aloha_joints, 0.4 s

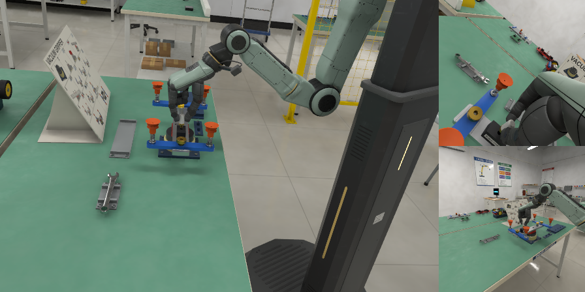R joints -69 4 122 -1 -86 1, 244 470 956, 1 4 -100, 38 92 4, 1, tips 20 42 148, 21 71 150, 8 53 77, -14 51 68. Torso joints 703. Base. Camera -626 1004 1432, 69 -54 -48, -56 -82 11
[-1.201, 0.064, 2.124, -0.011, -1.499, 0.017, 0.01, 0.020, 0.042, 0.148, 0.021, 0.071, 0.150, 0.008, 0.053, 0.077, -0.014, 0.051, 0.068, 0.703, 0.000, 0.000, 0.000]

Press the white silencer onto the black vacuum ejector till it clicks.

[-1.199, 0.047, 2.101, -0.010, -1.460, 0.017, 0.00, 0.020, 0.049, 0.146, 0.023, 0.063, 0.148, 0.008, 0.053, 0.077, -0.014, 0.051, 0.068, 0.703, 0.000, 0.000, 0.000]
